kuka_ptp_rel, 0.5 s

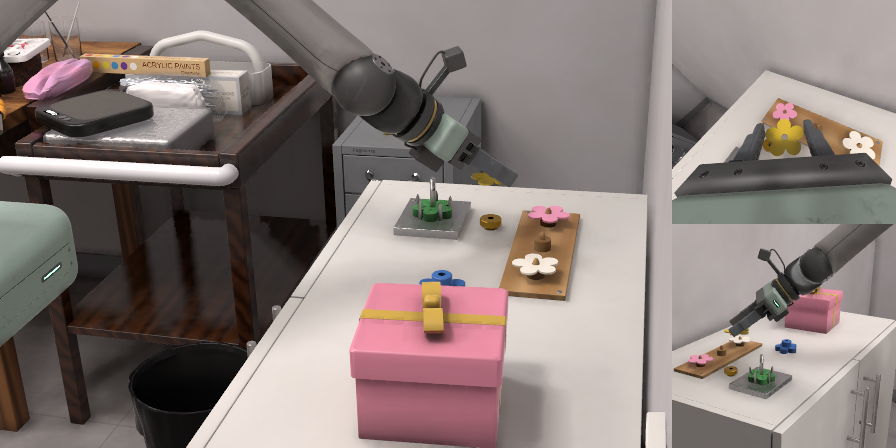R joints -69 56 -40 96 -36 -21 -113, 604 458 102, 66 43 -61, 55 -84 0, 55. Torso joints 531. Camera 778 -790 578, -28 87 -40, 96 28 -5

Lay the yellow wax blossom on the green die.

PTP_REL {A1 -2.48, A2 -3.37, A3 2.43, A4 6.26, A5 -5.99, A6 -11.49, A7 -7.46}
GRIP(53.5)
